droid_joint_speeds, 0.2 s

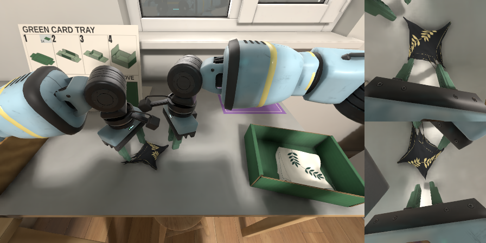R joints 138 14 -99 94 107 -74 -38, 490 25 808, -8 18 -98, 91 41 0, 23. L joints 119 38 -79 114 88 -98 -43, 476 144 793, 0 -1 -100, -89 46 0, 58. Torso joints 249. Base. Head 0 46. Camera 239 -1 1151, 70 0 -72, 0 -100 0

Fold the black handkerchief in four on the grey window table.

[0.07, 0.06, 0.04, 0.12, -0.01, 0.05, 0.40, 0.76, 0.00, 0.00, 0.00, 0.00, 0.00, 0.00, 0.00, 0.47, 0.000, 0.000, 0.000, 0.00, 0.00, 0.00]
